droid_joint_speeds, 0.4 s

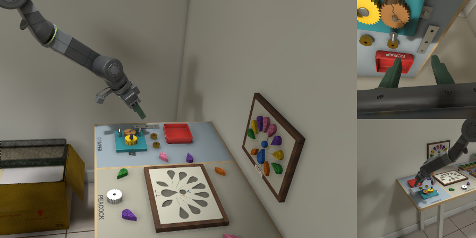R joints -42 49 77 -9 21 15, 620 399 96, 44 32 -84, -56 83 2, 50. Torso joints 410. Camera 771 -696 680, 0 88 -48, 99 5 10

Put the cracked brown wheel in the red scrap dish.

[0.02, -0.05, 0.12, 0.01, -0.08, 1.84, 0.54, 0.000]
